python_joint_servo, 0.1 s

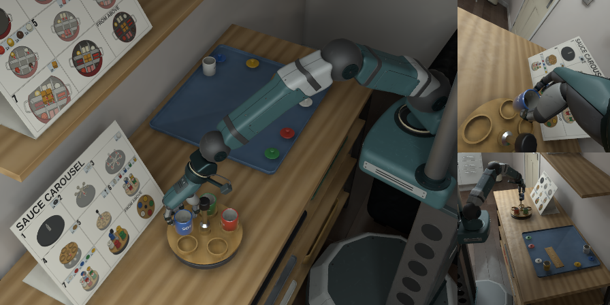R joints -59 51 74 22 0, 410 604 166, -4 -6 -100, 52 85 -7, 27, tips 15 17 124, 15 74 125, 7 45 63. Torso joints 666. Base. Camera -294 1330 1473, 42 -55 -73, -79 -61 0
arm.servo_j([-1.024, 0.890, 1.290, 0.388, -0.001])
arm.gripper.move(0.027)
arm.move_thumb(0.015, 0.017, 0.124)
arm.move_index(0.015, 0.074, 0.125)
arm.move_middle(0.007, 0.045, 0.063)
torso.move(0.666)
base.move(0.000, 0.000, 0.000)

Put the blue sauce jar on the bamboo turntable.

arm.servo_j([-1.027, 0.946, 1.307, 0.309, 0.004])
arm.gripper.move(0.012)
arm.move_thumb(0.016, 0.028, 0.123)
arm.move_index(0.016, 0.065, 0.124)
